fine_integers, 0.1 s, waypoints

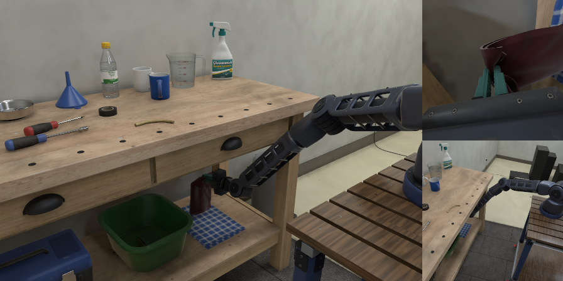R 1123 -132 218, 98 10 -15, -14 -1 -99, 8. Camera -74 772 1021, 73 -57 -38, -62 -79 0
112309,-13151,21765,-13652,12384,-10705,800

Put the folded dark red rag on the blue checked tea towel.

110663,-13043,20715,-13589,12324,-10749,537
